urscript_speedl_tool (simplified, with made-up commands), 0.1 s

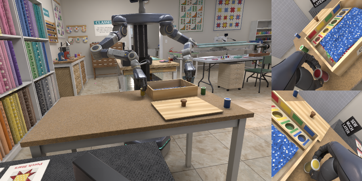R 32 298 1063, 0 100 0, 35 0 -94, 27, tips 15 24 124, 24 65 126, 7 66 125, -10 40 58, -21 40 53. L 397 297 1245, 1 100 0, 4 0 100, 26, tips 15 -26 124, 24 -67 126, 6 -68 125, -10 -40 58, -21 -40 52. Base. Camera 360, -1 28 96, 100 5 0

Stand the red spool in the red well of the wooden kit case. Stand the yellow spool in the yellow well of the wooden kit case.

right: speedl(in_tool([0.005, -0.004, -0.070, 0.06, -0.04, -0.12]), a=5)
right: rq_move(223)
right: set_thumb([0.000, 0.000, 0.000])
right: set_index([0.000, 0.000, 0.000])
right: set_middle([0.000, 0.000, 0.000])
right: set_ring([0.001, 0.012, -0.019])
right: set_little([0.000, 0.000, 0.000])
left: speedl(in_tool([-0.001, -0.002, -0.067, 0.00, 0.00, 0.21]), a=5)
left: rq_move(225)
left: set_thumb([0.000, 0.000, 0.000])
left: set_index([0.000, 0.000, 0.000])
left: set_middle([0.000, 0.000, 0.000])
left: set_ring([0.000, 0.000, 0.000])
left: set_little([-0.003, -0.010, -0.007])
set_base([0.000, 0.000, 0.00])
